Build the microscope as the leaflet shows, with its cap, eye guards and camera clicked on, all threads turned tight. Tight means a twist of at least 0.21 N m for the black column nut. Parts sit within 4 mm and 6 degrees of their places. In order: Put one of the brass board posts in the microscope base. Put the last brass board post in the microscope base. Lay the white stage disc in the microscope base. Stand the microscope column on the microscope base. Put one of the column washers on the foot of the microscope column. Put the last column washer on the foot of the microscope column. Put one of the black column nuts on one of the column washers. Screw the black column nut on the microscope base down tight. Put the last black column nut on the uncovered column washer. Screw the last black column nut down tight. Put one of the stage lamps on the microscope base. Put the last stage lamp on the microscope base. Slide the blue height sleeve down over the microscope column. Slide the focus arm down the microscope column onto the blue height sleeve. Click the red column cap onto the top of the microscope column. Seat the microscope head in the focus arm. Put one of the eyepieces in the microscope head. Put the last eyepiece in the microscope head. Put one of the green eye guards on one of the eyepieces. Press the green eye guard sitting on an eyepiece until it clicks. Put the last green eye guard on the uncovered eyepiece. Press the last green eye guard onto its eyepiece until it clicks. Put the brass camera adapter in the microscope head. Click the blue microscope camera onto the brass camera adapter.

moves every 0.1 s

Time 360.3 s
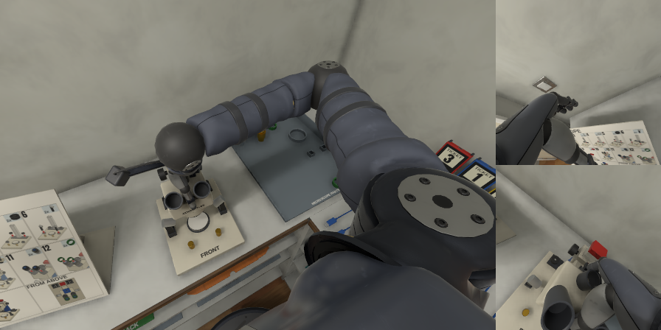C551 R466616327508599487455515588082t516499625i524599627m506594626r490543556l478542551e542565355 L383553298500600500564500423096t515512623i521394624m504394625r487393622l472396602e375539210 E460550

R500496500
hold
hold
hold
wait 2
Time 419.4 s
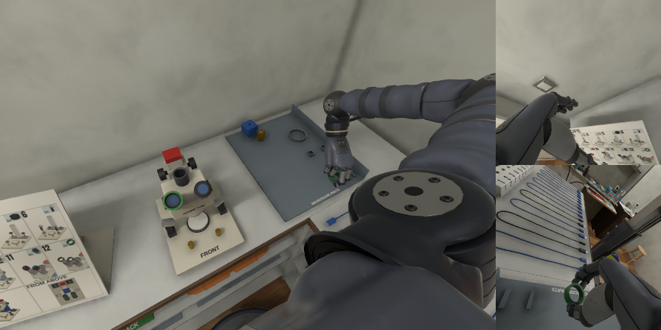C551 R569643357501600500512500401030t515524624i524569626m506568625r490543556l478541551e603556328 L383553298500600500564500423096t515512623i521394624m504394625r487393622l472396602e374539210 E460550

R459470477
R459470476501500500500
R459470476503498500500
R460470476505496501500
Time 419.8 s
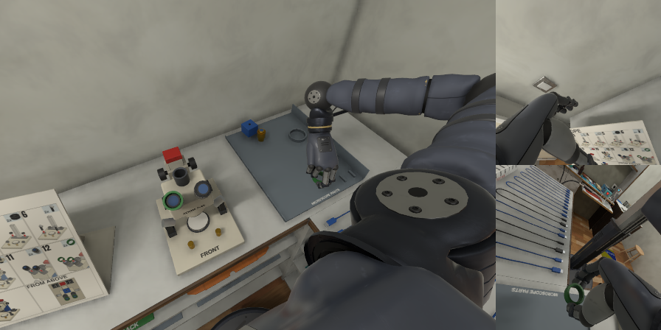C551 R552630347500600502513502401030t515524624i524569626m506568625r490543556l478541551e604555328 L383553298500600500564500423096t515512623i521394624m504394625r487393622l472396602e375539210 E460550

R459471476507495502500
R459471475508495502500
R460471475509494502500
R460471475510494502500
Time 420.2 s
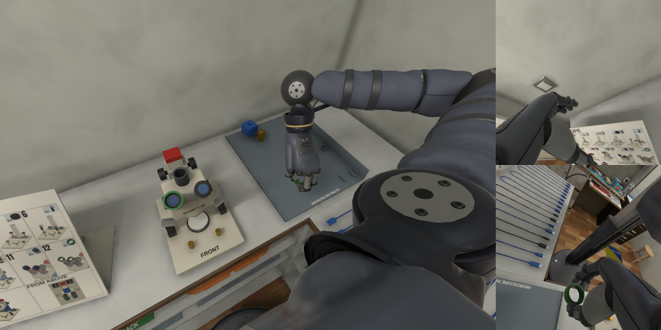C551 R537619338498599513519513403030t515524624i524569626m506568625r490543556l478541551e600556332 L383553298500600500564500423096t515512623i521394624m504394625r487393622l472396602e375539210 E460550

R460471475510494502500
R460470475510493503500e468505526
R460471475510493503500e458500529
R460471476511493503500e449498530
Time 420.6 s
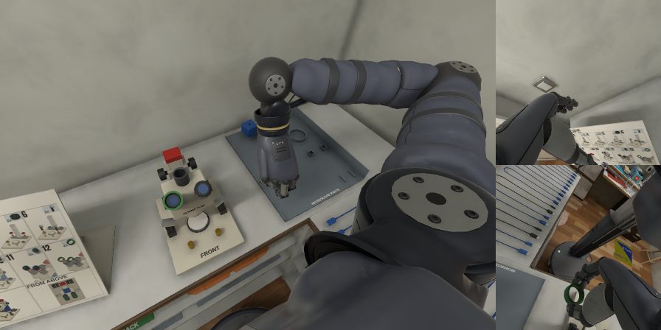C551 R517604327492595530529531409030t515524624i524569626m506568625r490543556l478541551e587558343 L383553298500600500564500423096t515512623i521394624m504394625r487393622l472396602e374539210 E460550

R460471476510494503500
R459471475509494504500
R459473475509494504500
R458480479508495503500
